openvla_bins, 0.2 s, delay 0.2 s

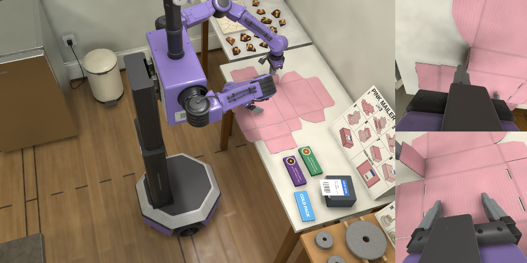R 305 -147 2071, 70 22 68, 30 78 -55, 94. L 394 -306 2118, 0 58 81, 30 77 -56, 0. Base. Camera 1626, -1 -58 -82

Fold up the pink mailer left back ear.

128 128 128 128 128 128 255 126 114 137 93 136 122 41 128 128 128
